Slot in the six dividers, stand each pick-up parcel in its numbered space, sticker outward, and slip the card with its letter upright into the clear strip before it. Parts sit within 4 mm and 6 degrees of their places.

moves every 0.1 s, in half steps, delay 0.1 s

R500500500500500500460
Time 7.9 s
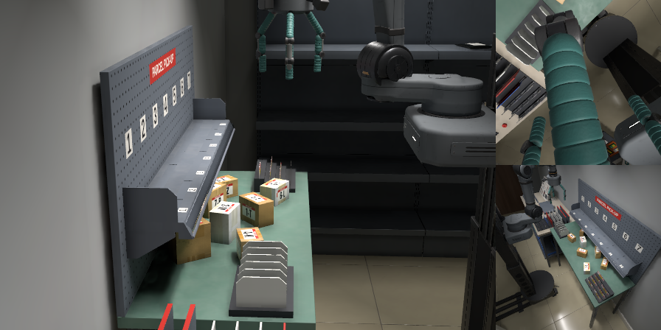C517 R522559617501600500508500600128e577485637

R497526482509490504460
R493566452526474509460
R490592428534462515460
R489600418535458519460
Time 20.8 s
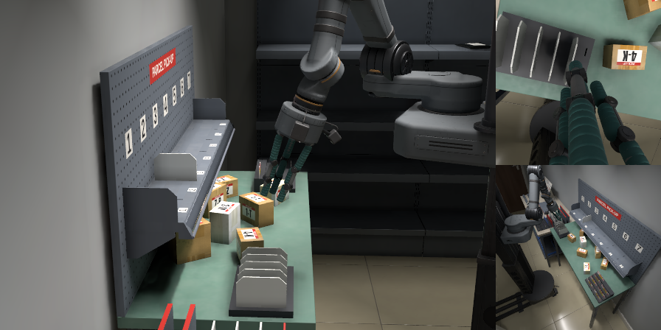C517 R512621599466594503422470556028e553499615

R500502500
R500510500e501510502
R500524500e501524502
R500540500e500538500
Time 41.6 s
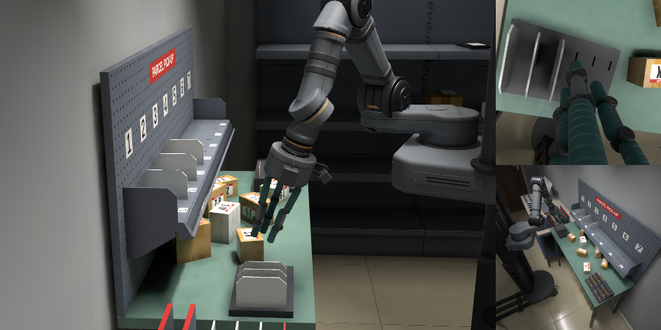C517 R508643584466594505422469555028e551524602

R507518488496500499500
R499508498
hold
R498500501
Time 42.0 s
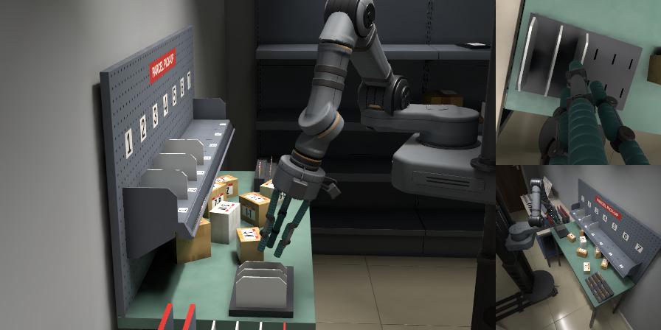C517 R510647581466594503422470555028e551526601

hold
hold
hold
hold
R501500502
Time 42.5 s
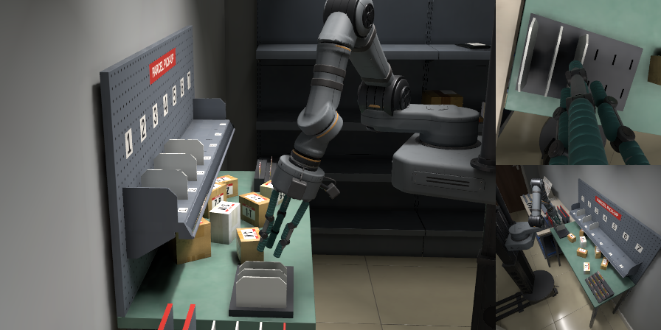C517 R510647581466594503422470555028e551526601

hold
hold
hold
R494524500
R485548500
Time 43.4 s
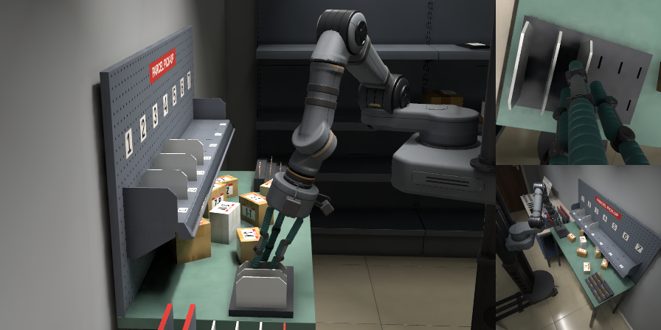C517 R506658581465594504423469555028e547537599

R496508499
hold
R500500500
R500500500500500500472
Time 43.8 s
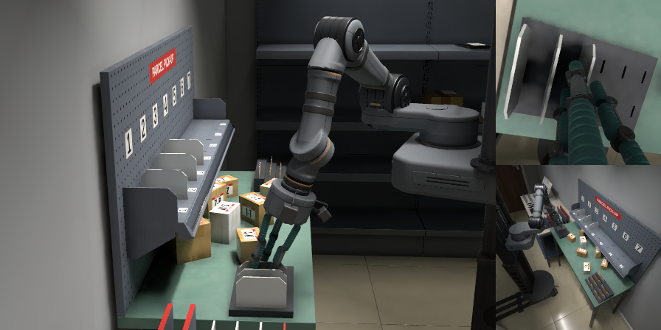C517 R505660581465594503423469555028e546538599

R500500500
hold
hold
hold
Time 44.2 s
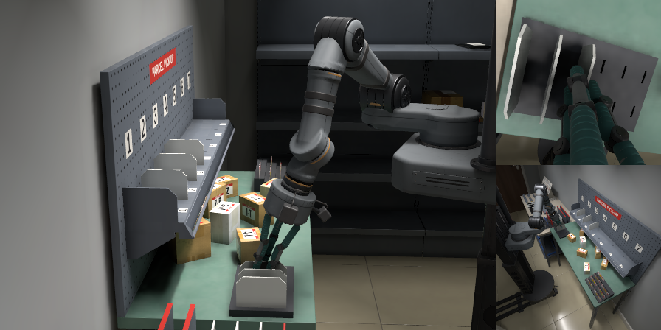C517 R505660581465594503423469556009e546538599

hold
hold
hold
hold
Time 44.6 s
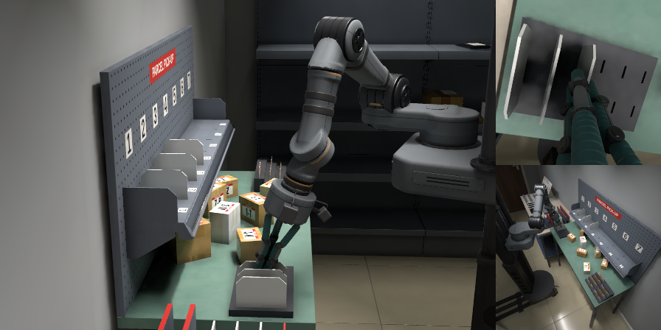C517 R505660581465594503423469556007e546538599

hold
R500488500
R499474502
R495454518507504502500
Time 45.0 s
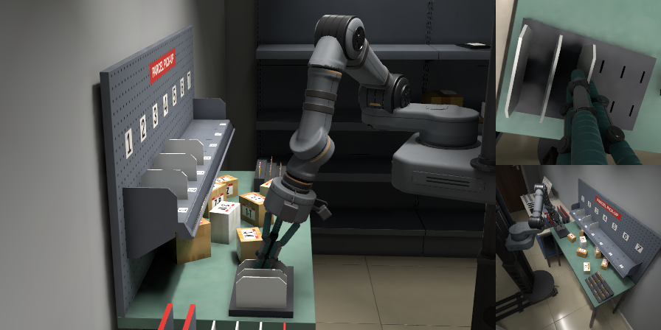C517 R505657581465594503423469555007e547536600

R491440540515508502500
R482436574519512501500
R473438603522514498500
R472440620519514493500
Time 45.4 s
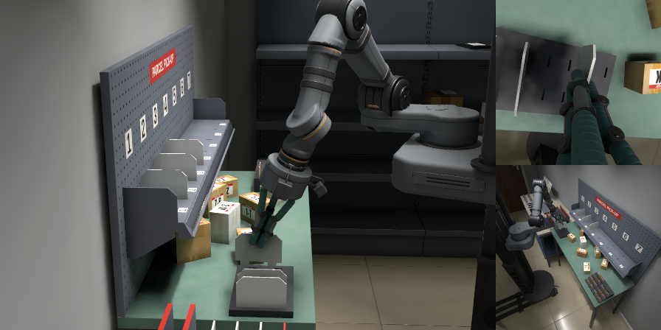C517 R502644596466592517427462557007e547524605

R473440622514514490500
R474440620509512487500
R476440621506510486500
R476440621504508486500
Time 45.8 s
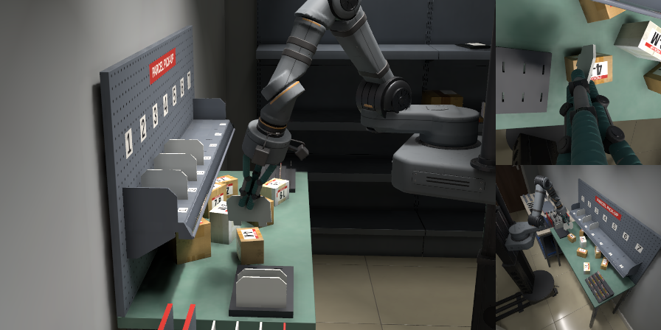C517 R496630622477594526429466561007e546516622

R478440621503506489500
R480440618499504490500
R480438618495502491500
R477438617494500493500
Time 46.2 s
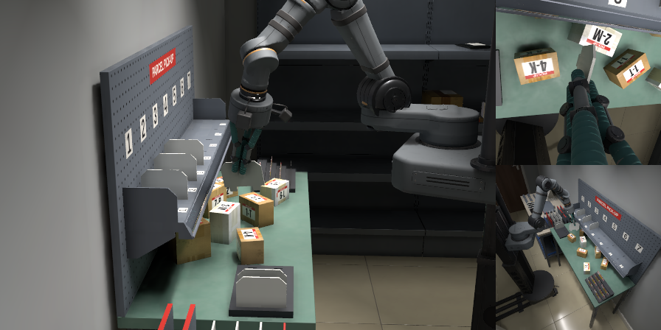C517 R492617648486596524428473565007e549512640

R473442618493498496500
R465450616492496500500
R452458616493492504500
R441472615492490509500
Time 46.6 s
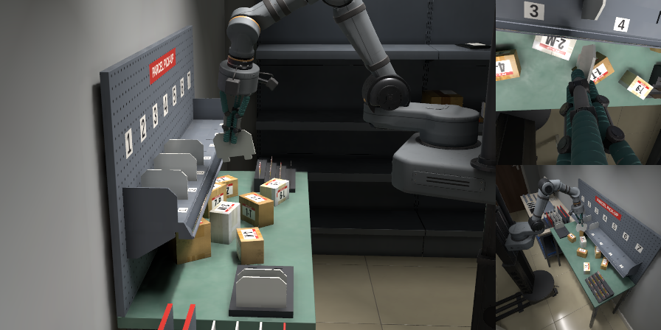C517 R485606673487598517426479564007e549514656

R431486615491488513500
R424500611492486517500
R422508604491486521500
R429514585491488521500
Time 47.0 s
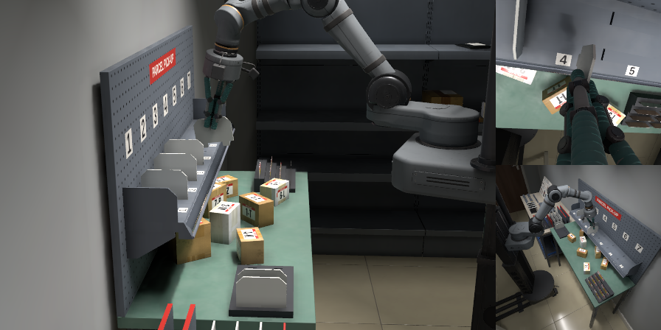C517 R469605697476597507423476559007e541523673

R440518567493488519500
R457516539498492513500
R475512515500496508500
R487506499
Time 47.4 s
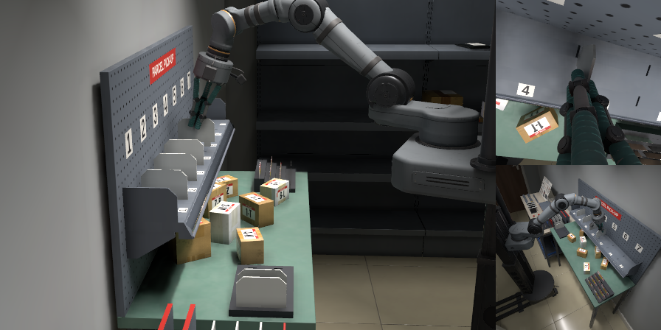C517 R460608707467594502422471556007e537531682

hold
hold
hold
hold
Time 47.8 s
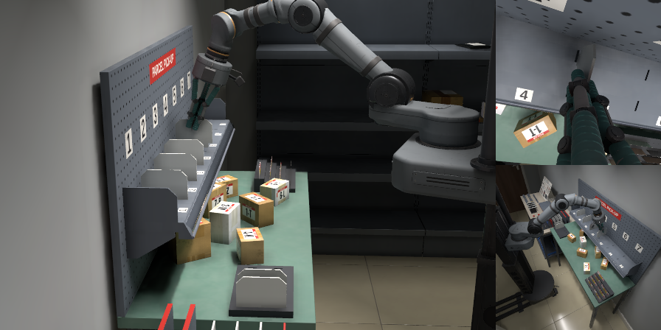C517 R459608707466594502422471555007e537531682

hold
hold
R499500498
hold
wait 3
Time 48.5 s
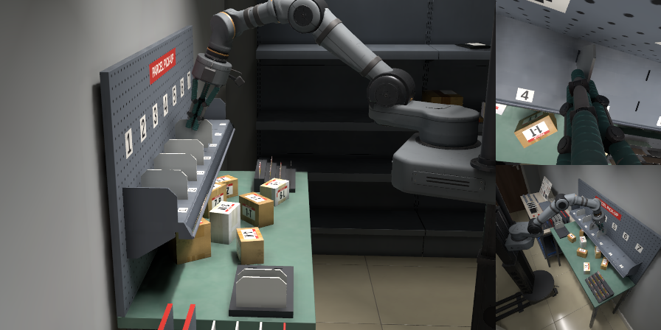C517 R459608707466594502422471555007e537531682

R500502500
R496506499
R494510500
R494510500501500502500
R496510499
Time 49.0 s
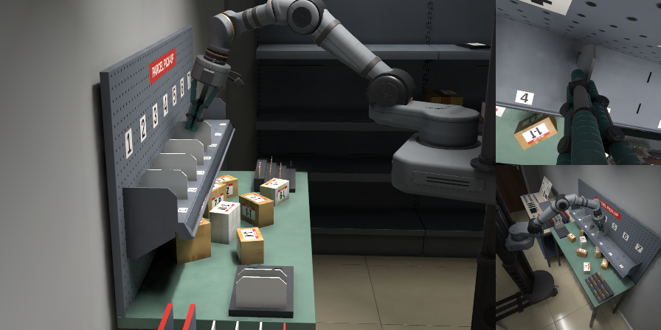C517 R458610707466594502422470555007e536532682

R498510501
R500510500
R500510500
R500510500
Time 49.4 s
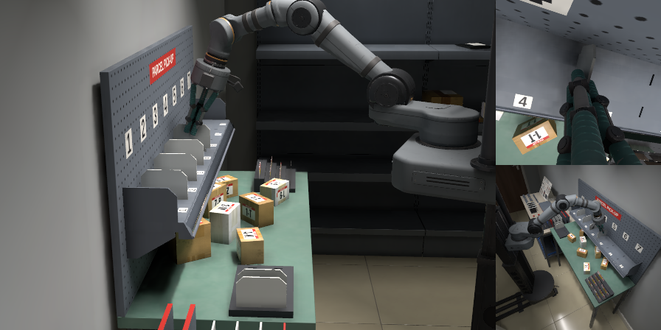C517 R458612707465594503422470555007e536532682

R500512500498500501500
R500510500
hold
hold
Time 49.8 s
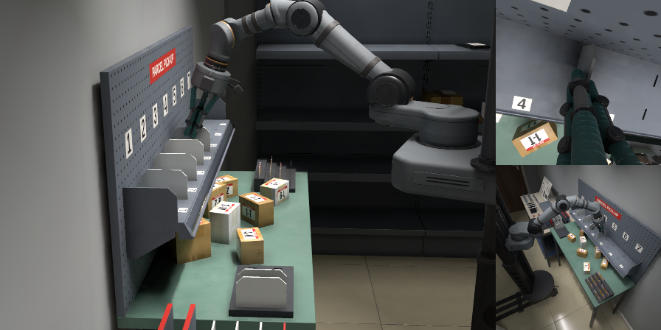C517 R458614707465594502422470556007e536532682

hold
R500502500500500500521
hold
R500500500
hold
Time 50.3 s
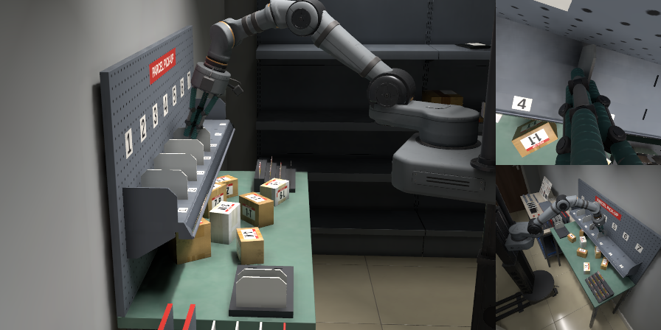C517 R458614707465594502422470556017e536533682

hold
R500500500
hold
hold
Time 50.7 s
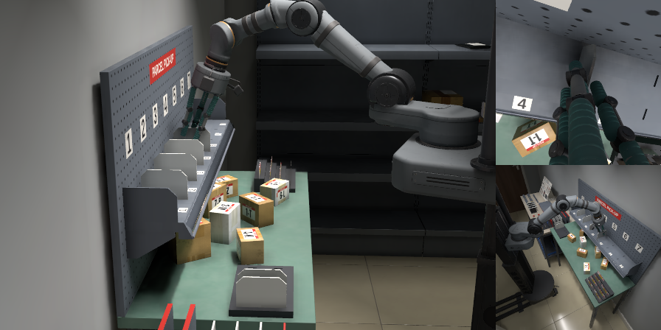C517 R458614707465594502422470556028e536532682

hold
R512466499
R527434494
R540436474503508495500
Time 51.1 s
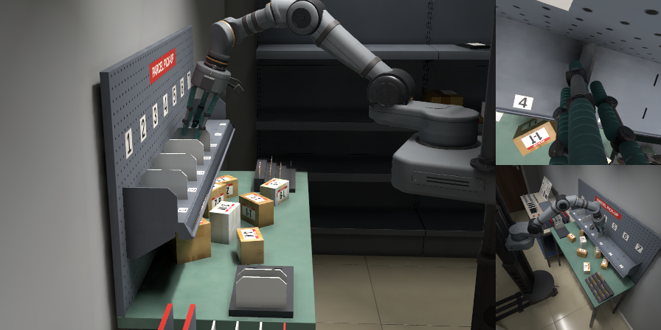C517 R459609707465594502423470556028e539528681

R547458445506518492500
R549484411505524488500
R556506390504526486500
R558520383505528488500
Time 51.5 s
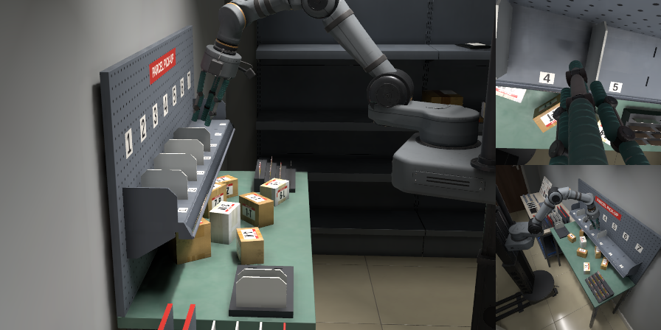C517 R470602693471595510429472565028e547517667

R554528385504526491500
R549536380502526493500
R541542382503526495500
R535546382502524499500
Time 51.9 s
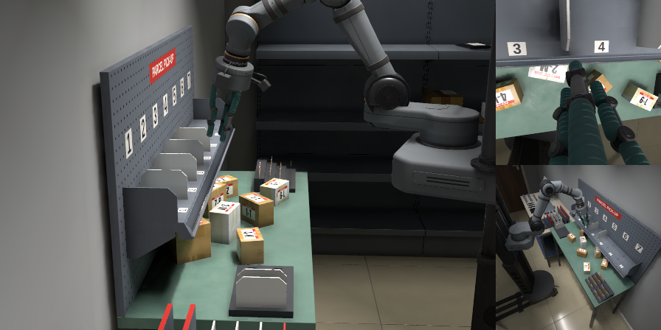C517 R481609668478596518442473577028e550512650

R532548380501524502500
R531546383501524504500
R528548382500524508500
R527546382499524511500
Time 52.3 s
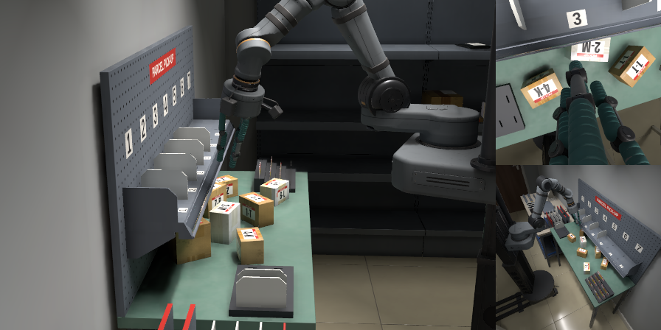C517 R488619642479595524458470585028e548513632

R528544382496522514500
R532544380494522516500
R535544382493520519500e504518420
R535542382489520520500
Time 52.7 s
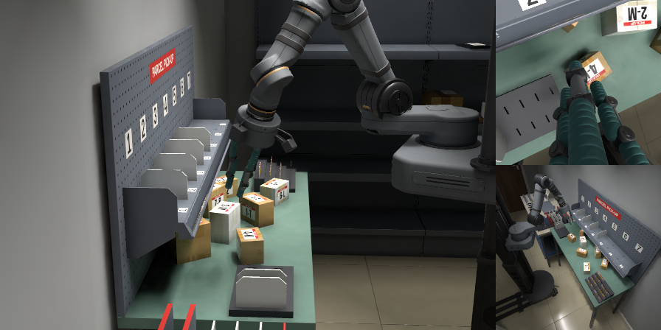C517 R494629616472593526476467591028e547516613

R537540383485520521500
R539538383481518520500
R541538382477516521500
R541536382473514520500
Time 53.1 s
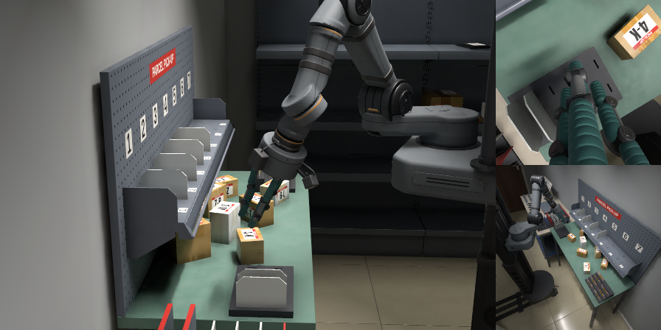C517 R502638590460589520493475596028e552522596

R541534388472514518500
R537532404471514517500
R528526423475512513500
R515518456484508509500
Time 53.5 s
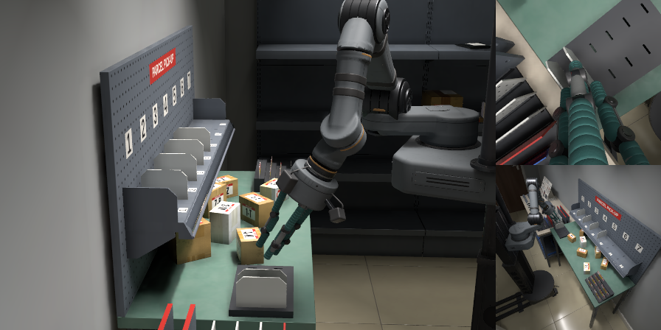C517 R510645567449586508505493600028e559530585

R503514482490504503500
hold
hold
hold
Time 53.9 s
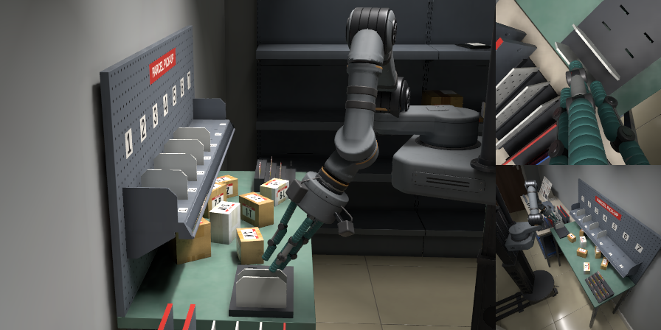C517 R511647563447585504508500600028e560532584

hold
R487524499
R475546499
R469552501
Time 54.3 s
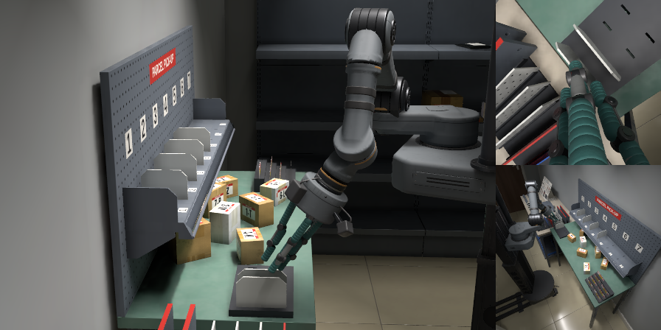C517 R510651563447585504507499600028e558537583

R471544502
R480530502
R488518501
R496508499
